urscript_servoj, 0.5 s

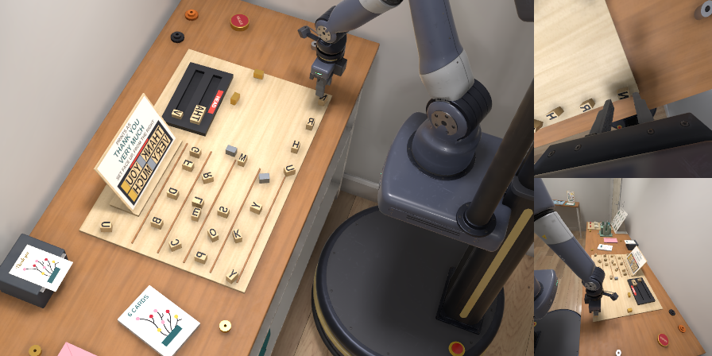R joints 19 37 110 0 33 -14, 393 -115 73, 0 0 -100, -9 -100 0, 36. Torso joints 531. Base. Camera 114 1169 1617, 17 -52 -84, -93 -37 4
servoj([0.3340, 0.6418, 1.9256, 0.0069, 0.5702, -0.2470])
rq_move(171)
set_torso([0.531])
set_base([0.000, 0.000, 0.0000])

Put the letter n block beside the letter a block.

servoj([0.3333, 0.7238, 1.9245, 0.0081, 0.4895, -0.2476])
set_base([0.000, 0.000, -0.0002])
